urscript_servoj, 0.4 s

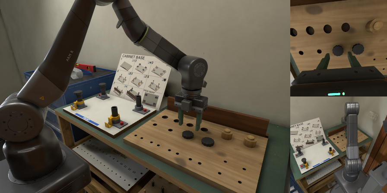R joints 28 45 80 0 55 -30, 507 -306 78, 0 0 -100, 5 -100 0, 59. Torso joints 493. Base. Camera -50 -575 443, 69 61 -37, 65 -76 -4
servoj([0.4800, 0.7913, 1.3948, 0.0029, 0.9562, -0.5300])
rq_move(119)
set_torso([0.493])
set_base([0.000, 0.000, 0.0000])

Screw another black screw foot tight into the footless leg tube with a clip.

servoj([0.4763, 0.7891, 1.3982, 0.0041, 0.9518, -0.5270])
set_base([0.000, 0.000, -0.0002])
